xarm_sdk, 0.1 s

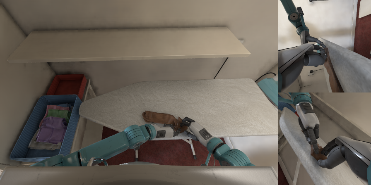R 312 -225 905, 44 23 -87, 77 39 50, 24, tips 15 26 124, 21 64 126, 4 66 126. L 332 -140 902, 70 -32 -64, 31 94 -14, 0, tips 32 -78 94, 29 -110 121, 5 -40 64. Base. Head 0 54. Camera 101 0 1503, 58 0 -81, 0 -100 0
right.set_servo_cartesian([312.1, -224.5, 904.5, 150.2, -0.2, 117.1])
right.set_gripper_position(216)
right.move_thumb(15.3, 25.5, 124.2)
right.move_index(21.1, 63.7, 125.9)
right.move_middle(4.0, 66.3, 125.5)
left.set_servo_cartesian([331.8, -140.0, 902.2, -168.0, 49.1, 171.1])
left.set_gripper_position(0)
left.move_thumb(32.4, -78.3, 94.0)
left.move_index(29.0, -110.0, 121.2)
left.move_middle(5.2, -40.4, 64.2)
base.move(0.0, 0.0, 0.0)
head.move(-0.1, 54.4)

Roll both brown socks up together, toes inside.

right.set_servo_cartesian([312.1, -224.5, 903.5, 150.2, -0.2, 117.1])
right.set_gripper_position(138)
right.move_thumb(15.3, 29.5, 124.2)
right.move_index(21.1, 56.7, 124.9)
right.move_middle(4.0, 60.3, 124.5)
left.set_servo_cartesian([331.9, -139.9, 902.1, -168.0, 49.1, 171.1])
left.move_thumb(32.4, -78.4, 94.0)
left.move_index(28.7, -110.1, 121.7)
left.move_middle(5.3, -39.7, 64.6)
base.move(0.2, 0.0, 0.0)
